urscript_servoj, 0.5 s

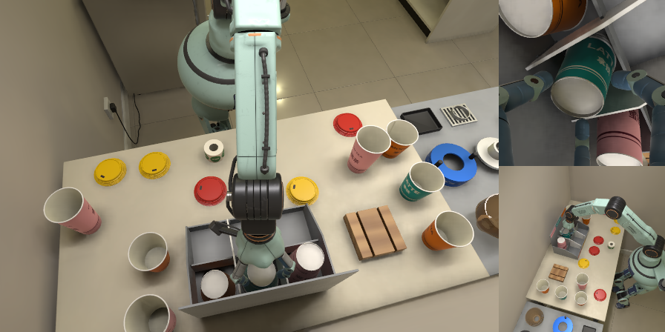R joints 31 40 81 9 39 -133, 544 -326 134, 22 -10 -97, -9 99 -12, 70, tips 0 -43 146, 37 21 146, -37 22 147. Torso joints 280. Base. Camera 637 -426 823, -39 28 -88, 58 82 0
servoj([0.5431, 0.6928, 1.4172, 0.1581, 0.6788, -2.3151])
rq_move(129)
set_thumb([0.000, -0.043, 0.146])
set_index([0.037, 0.021, 0.146])
set_middle([-0.037, 0.022, 0.147])
set_torso([0.280])
set_base([0.000, 0.000, 0.0000])

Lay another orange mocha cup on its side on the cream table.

servoj([0.5370, 0.5512, 1.6519, -0.1364, 0.4278, -1.9692])
rq_move(200)
set_thumb([0.000, -0.024, 0.145])
set_index([0.020, 0.012, 0.145])
set_middle([-0.019, 0.012, 0.145])
